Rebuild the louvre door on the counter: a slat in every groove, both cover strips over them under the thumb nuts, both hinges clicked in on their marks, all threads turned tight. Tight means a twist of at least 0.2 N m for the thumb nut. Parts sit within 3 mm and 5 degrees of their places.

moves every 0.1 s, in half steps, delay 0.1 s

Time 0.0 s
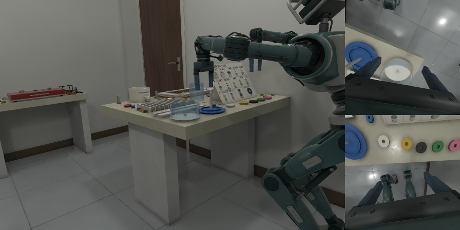C513 R624522626501600500565499576110e690477660 L536534552500600501435501424110e557490480

hold
B501501500
B503504500
B506508500
B509512499
B511516499
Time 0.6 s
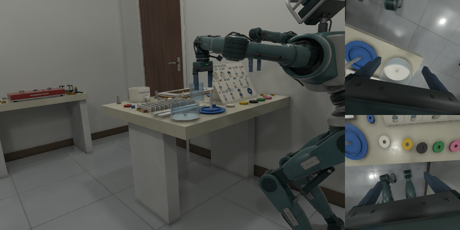C513 R622522626501600500565499576110e688477660 L535534551500600501435501424110e555490479

B514520499
B517523499
B519526499
B521529498
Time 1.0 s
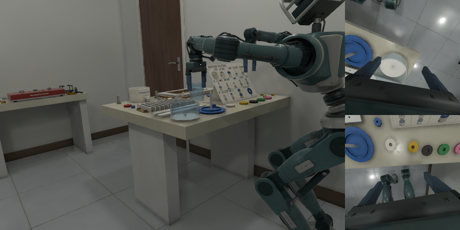C513 R613522624501600500565499576110e679477657 L525534549500600501435501424110e546490477

B523532498
B525534498
B527536498
B528538498
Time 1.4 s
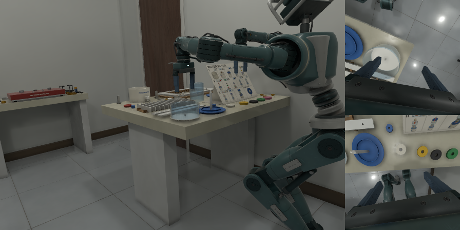C513 R598522620501600500566499575110e664477654 L510534546500600501435501424110e530490474

B528539498
B529540498
B529540498
B529540498
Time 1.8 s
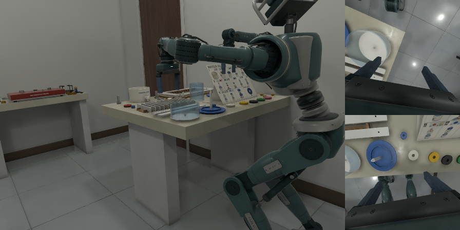C513 R579522616501600500566499575110e645477649 L490534543500600501434501425110e510490470

B529539498
B528538498
B527537498
B526536498
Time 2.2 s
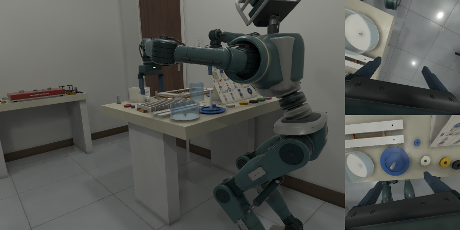C513 R559522612501600500566499575110e626477645 L470534539500600501434501425110e490490467

B524534499
B523531499
B521528499
B518525498
